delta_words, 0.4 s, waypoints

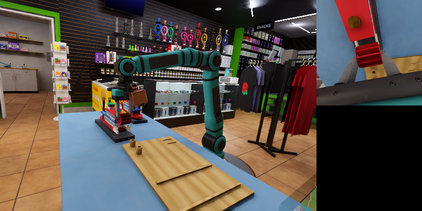R -152 215 755, 1 100 0, 81 -1 59, 53. Camera 344, 2 21 98, 100 -7 0

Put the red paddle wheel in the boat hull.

R left 4 down 4 away 1 tipaway 0 close 10
